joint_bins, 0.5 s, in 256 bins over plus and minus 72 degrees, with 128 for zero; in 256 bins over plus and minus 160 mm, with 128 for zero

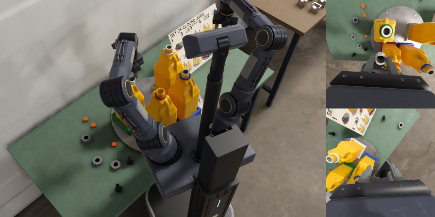R joints -5 4 -7 87 -20 88 30, 399 -324 491, 0 0 -100, -52 -85 0, 53. L joints -26 5 -3 105 -19 79 45, 358 166 446, 1 1 -100, 30 -95 0, 36. Torso joints 573. Base. Camera -622 457 1620, 53 -24 -81, -42 -91 0

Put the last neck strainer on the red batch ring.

128 128 128 128 128 128 128 123 109 131 144 126 134 136 160 61 128 128 128 128
